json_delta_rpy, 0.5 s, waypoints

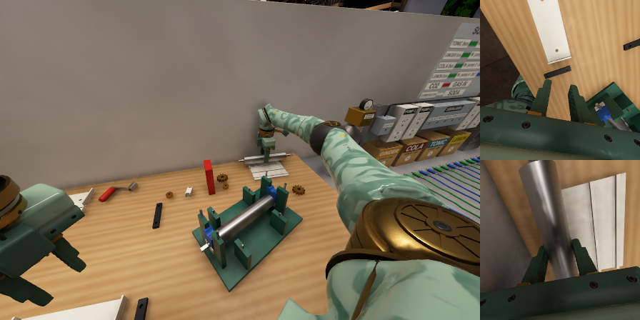R 534 -621 40, -1 -2 -100, -82 57 0, 40. L 418 35 209, 0 1 -100, 41 -91 -1, 29. Base. Head -47 34. Camera 177 -66 462, 57 -61 -56, -73 -68 0

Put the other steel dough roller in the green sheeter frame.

{"right": {"position": {"x": -12.7, "y": 26.6, "z": 105.4}, "rotation": {"roll": -0.1, "pitch": 0.0, "yaw": 2.4}, "grip": 0.25}, "left": {"position": {"x": -1.1, "y": 1.2, "z": 0.5}, "rotation": {"roll": 0.0, "pitch": -0.1, "yaw": 0.0}}, "head": {"pan": 0.1, "tilt": 0.0}}
